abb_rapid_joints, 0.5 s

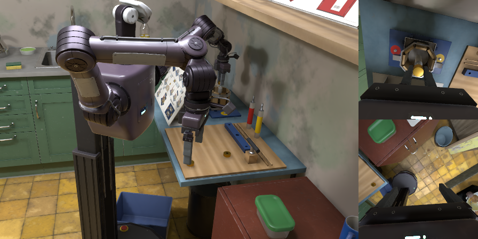R joints -6 143 24 108 -81 54 128, 406 -312 344, 0 0 -100, 0 -100 0, 110. L joints 135 38 106 70 56 47 10, 295 720 163, 0 0 -100, 61 -79 0, 27. Torso joints 726. Base. Camera 586 -1090 842, -25 85 -46, 95 30 5
T_ROB_R: MoveAbsJ [-5.6,143.2,24.3,107.9,-80.6,53.8,127.6], vmax, fine, tool0;
T_ROB_R: g_MoveTo 110.0;
T_ROB_L: MoveAbsJ [134.7,37.8,106.4,69.9,55.6,47.0,9.9], vmax, fine, tool0;
T_ROB_L: g_MoveTo 27.0;
Set_torso [725.5];
Set_base [0.0,0.0,0.0];

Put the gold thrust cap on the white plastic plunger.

T_ROB_L: MoveAbsJ [133.4,38.2,107.6,69.6,55.0,46.3,10.0], vmax, fine, tool0;
T_ROB_L: g_MoveTo 15.9;
